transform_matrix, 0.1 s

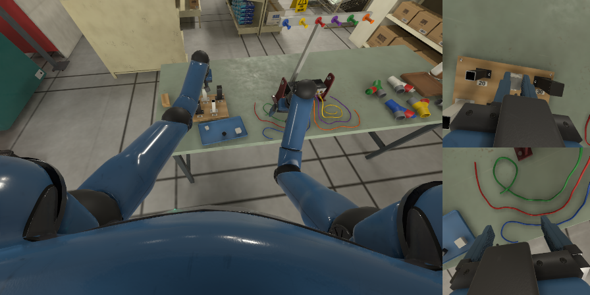R 621 -270 121, 34 0 -94, 0 -100 0, 94. L 815 149 120, 42 8 -90, 19 -98 0, 24. Camera 92 3 697, 48 3 -88, 6 -100 0
right matrix: 0.940 -0.004 0.340 0.621 -0.004 -1.000 -0.002 -0.270 0.340 0.001 -0.940 0.121; gripper: 0.094
left matrix: 0.886 0.191 0.423 0.815 0.171 -0.982 0.084 0.149 0.431 -0.003 -0.902 0.120; gripper: 0.024

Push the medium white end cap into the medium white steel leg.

right matrix: 0.941 -0.004 0.337 0.623 -0.004 -1.000 -0.003 -0.270 0.337 0.001 -0.941 0.119
left matrix: 0.891 0.189 0.413 0.816 0.170 -0.982 0.083 0.149 0.421 -0.003 -0.907 0.106; gripper: 0.000
